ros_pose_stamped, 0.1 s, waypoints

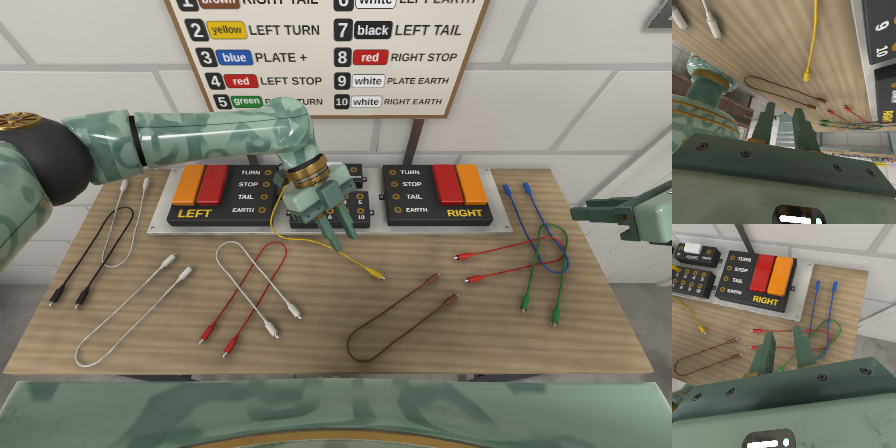R 387 -402 211, 56 25 -79, 42 -91 1, 26. L 379 -13 132, -47 -42 -78, 67 -74 0, 26. Base. Head 0 57. Camera 107 0 604, 54 0 -84, 0 -100 0
right_pose: {position: {x: 0.3870, y: -0.4023, z: 0.2106}, orientation: {x: -0.924, y: -0.207, z: -0.316, w: 0.066}}
right_gripper: {position: 0.0256}
left_pose: {position: {x: 0.3792, y: -0.0127, z: 0.1325}, orientation: {x: 0.880, y: 0.339, z: -0.311, w: 0.117}}
left_gripper: {position: 0.0260}
base: {forward: 0.0000, left: 0.0000, turn_left: 0.000}
head: {pan: 0.002, tilt: 1.000}

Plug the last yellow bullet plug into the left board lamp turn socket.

right_pose: {position: {x: 0.3871, y: -0.4027, z: 0.2099}, orientation: {x: -0.925, y: -0.203, z: -0.316, w: 0.065}}
left_pose: {position: {x: 0.3800, y: -0.0681, z: 0.0751}, orientation: {x: 0.818, y: 0.396, z: -0.375, w: 0.181}}
base: {forward: 0.0002, left: -0.0003, turn_left: 0.000}
head: {pan: -0.005, tilt: 0.999}
